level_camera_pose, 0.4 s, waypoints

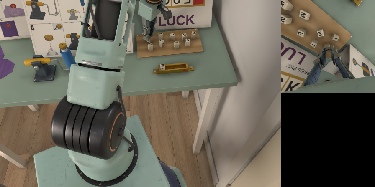R -23 693 778, -14 98 10, -59 0 -81, 17. Base. Camera 1560, -7 82 57, 100 8 0
R494673445486598510441500419017 B500500500

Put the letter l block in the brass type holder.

R495667442487598512431500428009
